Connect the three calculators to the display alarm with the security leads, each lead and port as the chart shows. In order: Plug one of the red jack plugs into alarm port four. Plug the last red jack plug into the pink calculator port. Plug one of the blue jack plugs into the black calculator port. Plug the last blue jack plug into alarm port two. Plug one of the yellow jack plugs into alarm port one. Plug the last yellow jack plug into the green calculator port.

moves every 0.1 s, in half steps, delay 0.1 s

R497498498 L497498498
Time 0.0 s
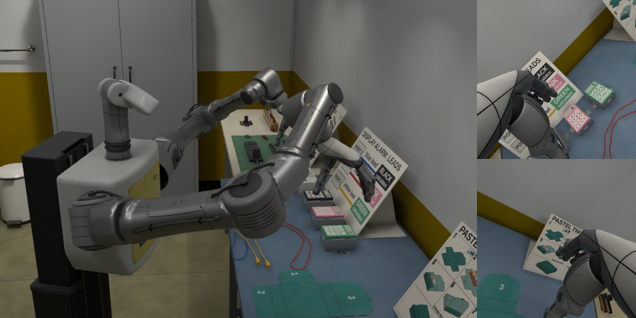C521 R566635543500600500598500481104t509490633i525612635m507613635r489613631e508608470 L549647662500600500402500519104t509510633i525388635m506387635r489387631e465643713

Li499500500m500502500
Li497500500m499521498r499511501
Li494500500m498547484r499545493
Li493500500m500558458r500563468
Lm501540454r501552444
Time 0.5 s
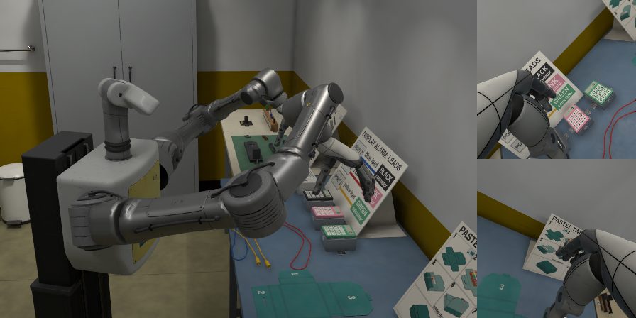C521 R566635543500600500598500481104t509490633i525612635m507613635r489613631e508608470 L549647661500600500402500519082t509510633i519388634m505437616r487434622e465642713

Lm502516468r502523451
hold
Lm500501493r500500492
Lm500500495
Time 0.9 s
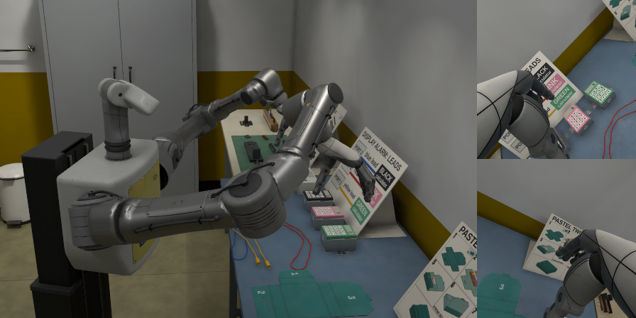C521 R566635543500600500598500481104t509490633i525612635m507613635r489613631e508608470 L549647661500600500402500519073t509510633i517389635m507453585r489457573e465642713

B496504501
B487513504
B476524507
B467533510
